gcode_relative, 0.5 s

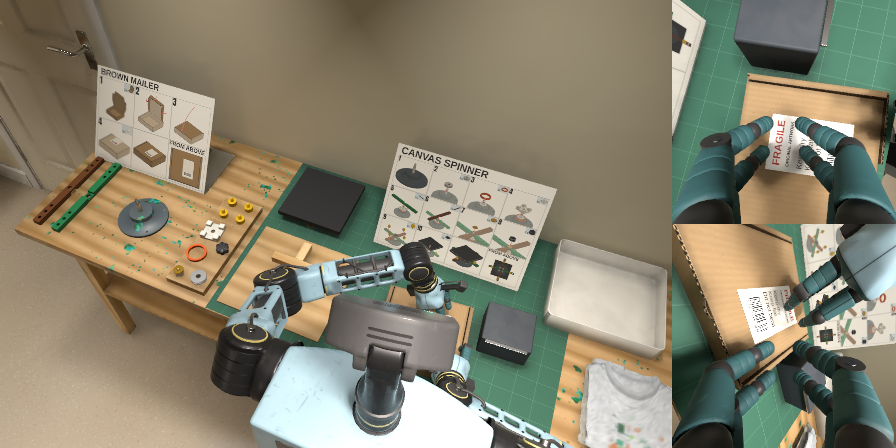R 391 -81 112, 79 11 -60, 61 -16 78, 18, tips 18 -17 131, 19 17 131, -19 17 131, -19 -17 131. L 496 -28 89, 11 -37 -92, -97 -22 -3, 22, tips 18 19 131, 19 -19 131, -19 -24 132, -19 25 132. Base. Camera -227 -53 1270, 58 25 -78, 40 -92 0

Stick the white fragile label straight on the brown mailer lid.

T1 G91 G1 X30.2 Y-82.1 Z24.0 A16.6 B14.7 C-5.2 S17.7
T2 G91 G1 X-6.2 Y7.0 Z-16.2 A16.9 B3.6 C-4.9 S21.4
T2 M100 (ring) 0.0 -1.2 0.2
